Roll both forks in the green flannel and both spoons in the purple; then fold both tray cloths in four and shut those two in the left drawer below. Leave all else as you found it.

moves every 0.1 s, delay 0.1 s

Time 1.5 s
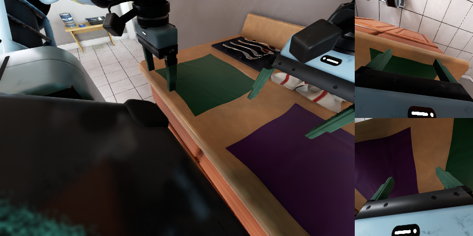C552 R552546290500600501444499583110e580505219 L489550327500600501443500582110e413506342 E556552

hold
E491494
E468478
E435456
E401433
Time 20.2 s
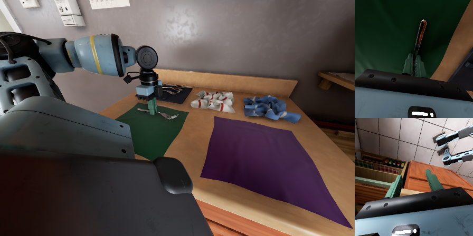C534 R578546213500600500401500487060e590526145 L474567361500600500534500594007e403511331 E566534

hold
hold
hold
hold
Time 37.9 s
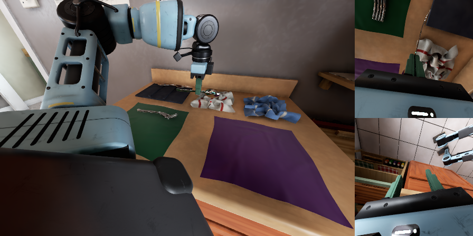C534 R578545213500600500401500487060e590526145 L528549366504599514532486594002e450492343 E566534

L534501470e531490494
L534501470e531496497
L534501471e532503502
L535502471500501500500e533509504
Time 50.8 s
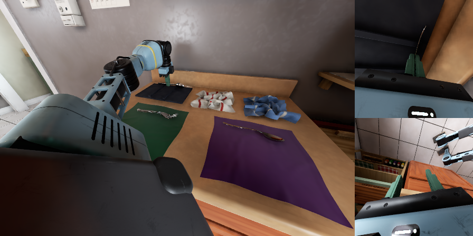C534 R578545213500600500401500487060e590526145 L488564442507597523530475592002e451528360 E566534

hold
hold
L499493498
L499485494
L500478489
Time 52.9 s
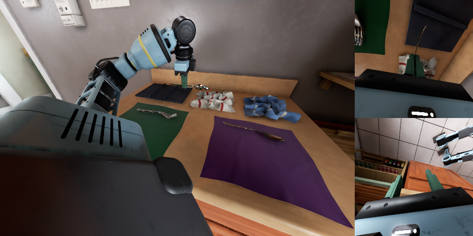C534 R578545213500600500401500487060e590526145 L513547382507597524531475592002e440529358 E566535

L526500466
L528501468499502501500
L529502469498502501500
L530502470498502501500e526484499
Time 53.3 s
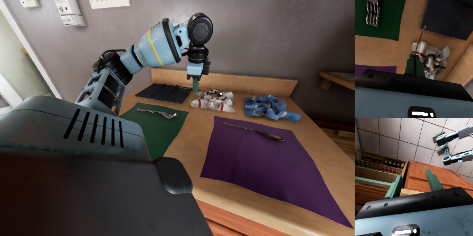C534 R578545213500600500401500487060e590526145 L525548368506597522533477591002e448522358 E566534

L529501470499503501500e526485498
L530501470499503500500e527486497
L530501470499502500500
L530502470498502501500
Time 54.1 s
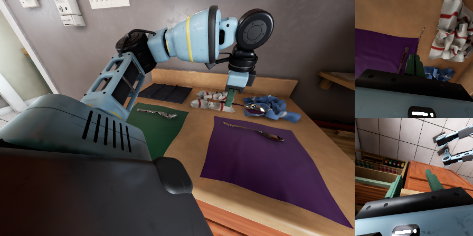C534 R578545213500600500401500487060e590526145 L551551340505598518540482590002e473509353 E566535

L525509473e528496491
L521513476499501500500
L516517480
L510517485
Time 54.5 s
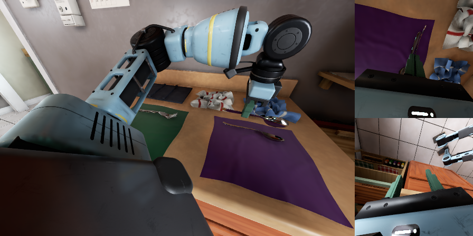C534 R578545213500600500401500487060e590526145 L560556330505599517542483589002e484507349 E566535

L506515490
L503508495
hold
L500500500
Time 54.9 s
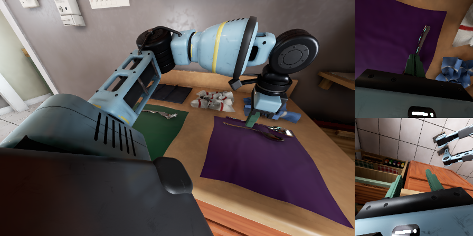C534 R578545213500600500401500487060e590526145 L562560327505599516542483589002e487508348 E566534

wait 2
L499500501502500499500
L499501501505500497500
L500501502509501495500
L500501504512501494500
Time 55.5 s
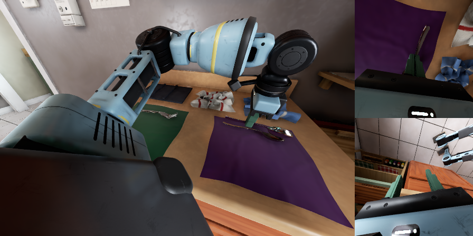C534 R578545213500600500401500487060e590526145 L562561327508597521542477588002e486507348 E566535

L500501504513500493500
L500500504514500493500
L500500504514500493500
L500500504514500493500e502498498
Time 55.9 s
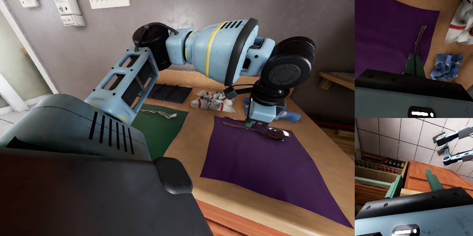C534 R578545213500600500401500487060e590526145 L561561329518590540539456581002e485504347 E566535

L500500504515500493500
L500500503515500493500
L500500503514500493500
L500499503512500493500
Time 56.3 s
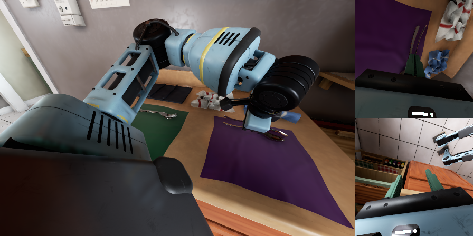C534 R578545213500600500401500487060e590526145 L562561330527577558533436569002e486503346 E566535

L499499502509500495500
L499500502506500497500
hold
L500500500501500500500
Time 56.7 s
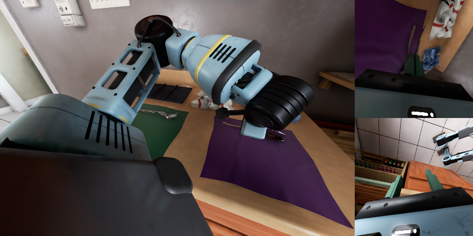C534 R578545213500600500401500487060e590526145 L561561331532567567529426561002e487502345 E566534

hold
hold
hold
L501501500
L502502501
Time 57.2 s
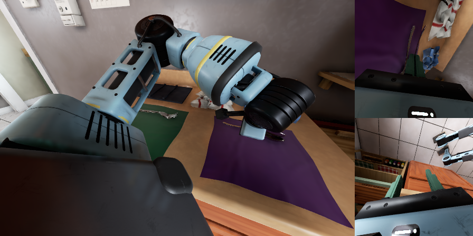C534 R578545213500600500401500487060e590526145 L561561331532567567529426560002e488502345 E566535

L503503501
L503502500
L502502500
L502502501
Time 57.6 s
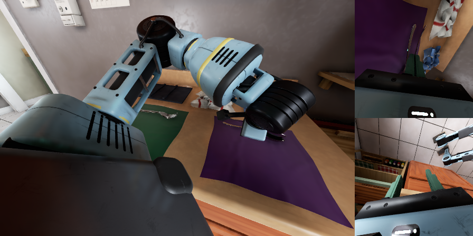C534 R578545213500600500401500487060e590526145 L563562331532567567529426560002e489503344 E566535

L502502501
L501502500
L500502500
L499502500
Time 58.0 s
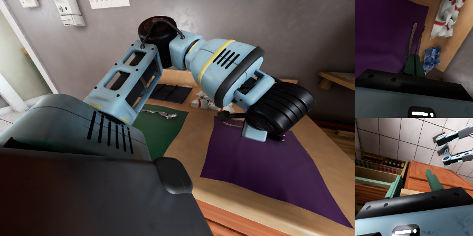C534 R578545213500600500401500487060e590526145 L563563332532567567529426560002e489503344 E566535

L499502500
L500502500
L500503500
L500503500
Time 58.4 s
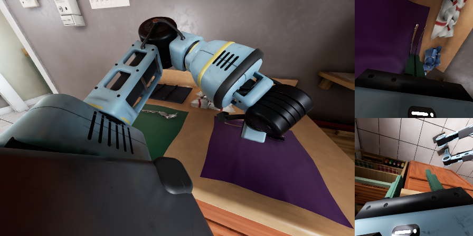C534 R578545213500600500401500487060e590526145 L563564332532567567529426560002e489503344 E566534

L500502500
L500500500
hold
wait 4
L500500500500500500512
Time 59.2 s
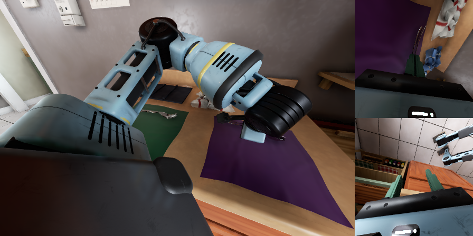C534 R578545213500600500401500487060e590526145 L563565331532567567529426561002e490503344 E566534

hold
hold
hold
hold
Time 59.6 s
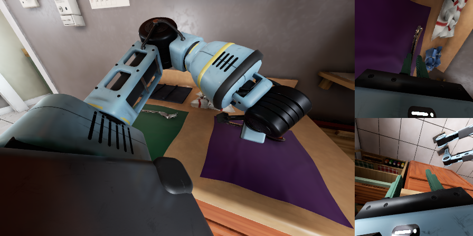C534 R578545213500600500401500487060e590526145 L563565331532567567529426561014e489503345 E566534

hold
L500499500
hold
hold
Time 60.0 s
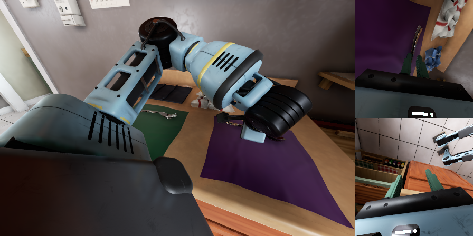C534 R578545213500600500401500487060e590526145 L563564331532567567529426561014e489503344 E566534

hold
L500498498
L499496496
L497494495
L496492494500500500504
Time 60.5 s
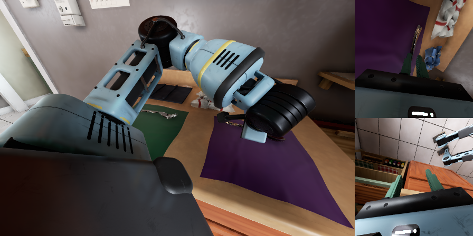C534 R578545213500600500401500487060e590526145 L562563330532567567529426561014e489502344 E566534

L494491493498500501500
L492491491495499502504
L490491491491497504500
L488491491488496506504
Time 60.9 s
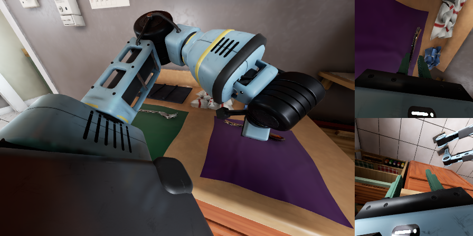C534 R578545213500600500401500487060e590526145 L559559327528573563530431566022e487500344 E566535

L486491490486496506500
L484491490485496506504
L482490492485496507500
L478491494486496507500
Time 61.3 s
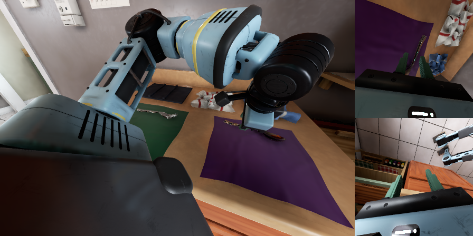C534 R578545213500600500401500487060e590526145 L552554323517587547531450581030e481500346 E566534

L472491497486497505500e477508511
L467491499487498504505e471513515
L462491502487499504500
L459491504487499504500
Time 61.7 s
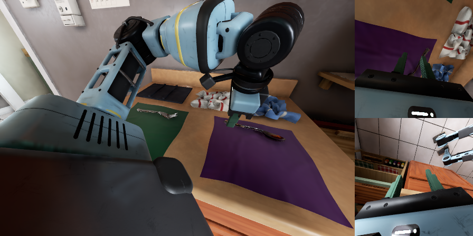C534 R578545213500600500401500487060e590526145 L538550323510595529531469590035e469504351 E566535

L458491504486499504500
L458491504487499505504
L460492504487499505500
L463492504488499504500
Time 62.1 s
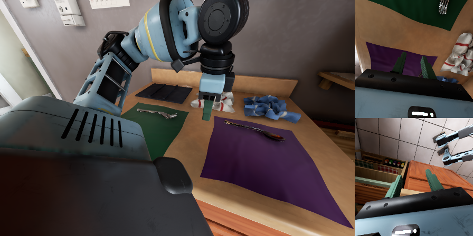C534 R578545213500600500401500487060e590526145 L520546325503599510531490595039e452513356 E566535

L471494504491499503500
L479495503495499502500
L489498501498500501500
hold
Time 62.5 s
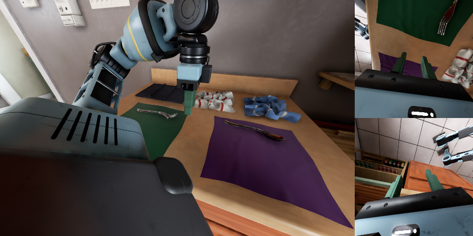C534 R578545213500600500401500487060e590526145 L511544326501600501530499595039e445519357 E566535

L500500500
hold
hold
B499502506
B497504516
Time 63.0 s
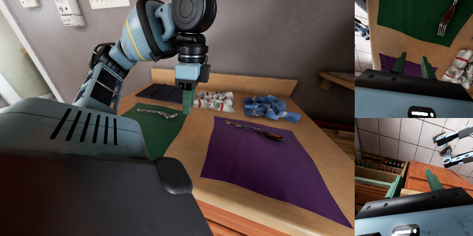C534 R578545213500600500401500487060e589526145 L510544326500600501530499595039e445519357 E566534

B495507527
B494511538
B492513548
B490515557
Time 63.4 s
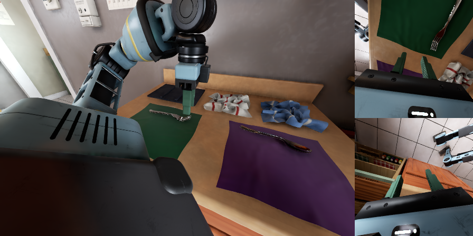C534 R578545213500600500401500487060e589526145 L510544326500600501530499595039e445519357 E566534

B489517564
B488519570
B487520574
B486521577
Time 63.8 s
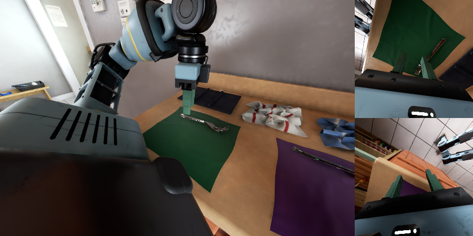C534 R578545213500600500401500487060e589526145 L510544326500600501530499595039e445519357 E566535

B485521579
B485521579
B486520576
B488519572
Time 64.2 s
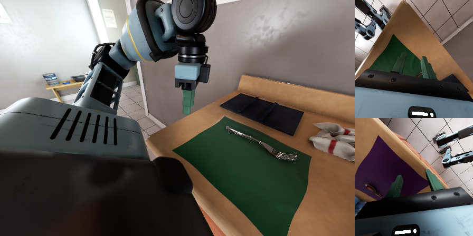C534 R578545213500600500401500487060e590526145 L511544326501600501530499595039e445519357 E566535

B489518567
B489516561
B491514552
B493511543
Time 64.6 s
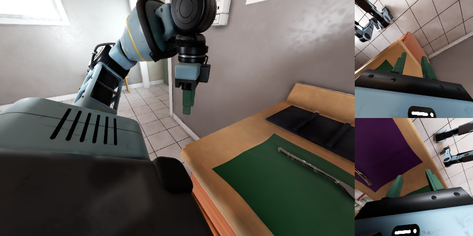C534 R578545213500600500401500487060e590526145 L511544326501600501530499595039e445519357 E566535

B494509533
B496506522
B498503510
hold
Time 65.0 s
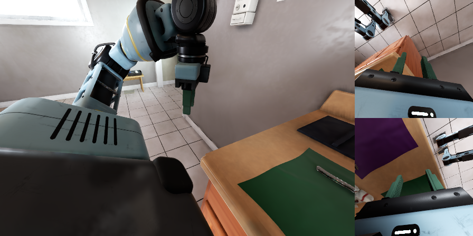C534 R578545213500600500401500487060e590526145 L511544326501600501530499595039e445519357 E566535

hold
hold
hold
hold
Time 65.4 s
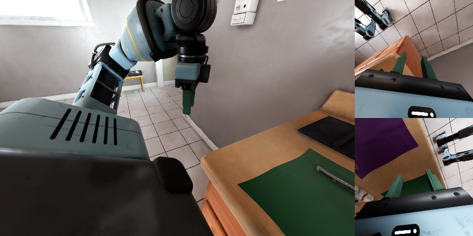C534 R578545213500600500401500487060e590526145 L511544326500600501530499595039e445519357 E566534

E490502
E467507
E435514
E402521
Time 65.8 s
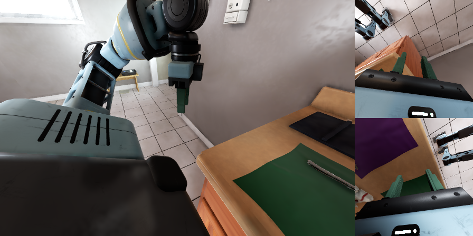C535 R580545222500600500403500476060e598526156 L499543327500600501519499598039e431518350 E559536

E375527
E359530
E354531
E362530
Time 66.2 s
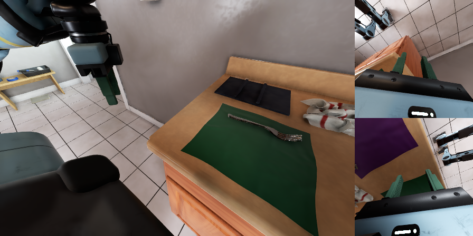C542 R570542267500600500431500427060e622523221 L446541312500600501463499593039e376516295 E527543

E382526
E411519
E447511
hold
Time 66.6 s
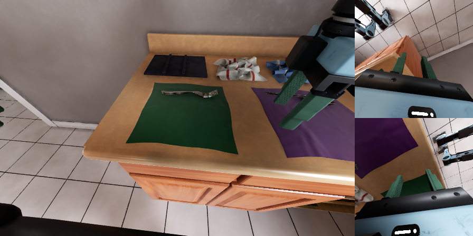C548 R548540294500600500469500405060e614521275 L417539283500600501427499569039e360514237 E502548

hold
hold
hold
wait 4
L500500500500500499500
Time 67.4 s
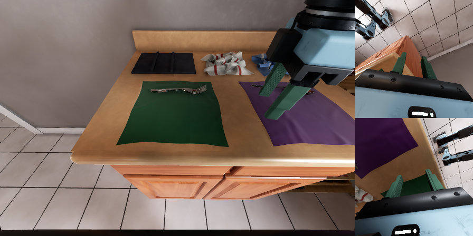C548 R546540296500600500472500404060e612521278 L415539280499600501425499566039e360514233 E500549

L500500500500501498500
L500499501501501498500
L500499501501501497500
L500499501501502496500e498501493
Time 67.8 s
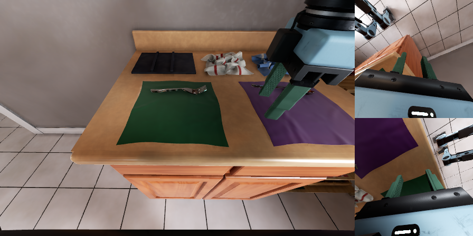C548 R546540296500600500472500404060e612521278 L415538281503600502426501567039e360515232 E500549

L499499501501502495500
L499498501502502494500e497503490
L500498502503503493500
L501497502503504493500
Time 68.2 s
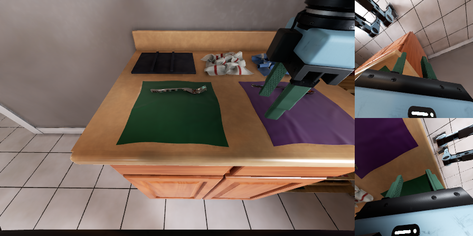C548 R546540296500600500472500404060e613521278 L415537281512599504429505570039e358516228 E500549

L501497503503504492500e497506492
L500497504504505491500
L500496504505505490500e496509489
L501496505505505489500e496510489
